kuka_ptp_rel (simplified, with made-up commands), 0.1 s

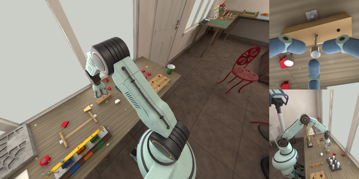R joints -2 40 89 -1 44 -43, 550 18 86, 1 0 -100, 71 71 0, 27, tips 0 -22 132, 19 11 132, -19 11 132. Torso joints 298. Base. Camera 24 155 725, 44 -45 -78, -72 -70 0

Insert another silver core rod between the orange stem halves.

GRIP(17.9)
